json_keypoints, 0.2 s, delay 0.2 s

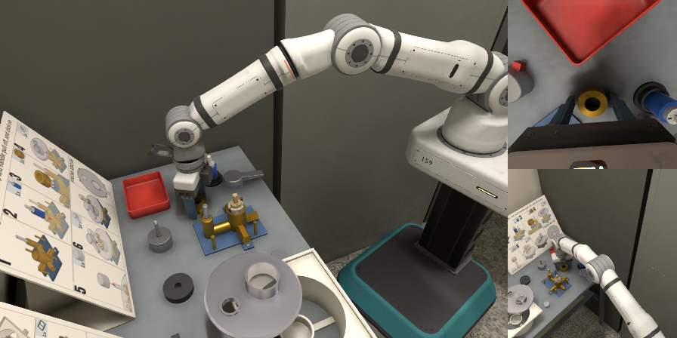R 716 -312 14, 0 0 -100, -73 -68 1, 66. Base. Camera 975 290 633, -46 -63 -63, -80 60 -3
{"arm": {"points": [717.0, -311.6, 134.0, 748.1, -282.7, 13.7, 684.7, -341.4, 14.2]}, "base": [0.0, 0.0, 0.000]}

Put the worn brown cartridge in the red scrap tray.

{"arm": {"points": [717.3, -311.8, 146.8, 748.5, -282.9, 26.5, 685.1, -341.7, 27.0]}, "base": [-0.1, 0.0, 0.000]}
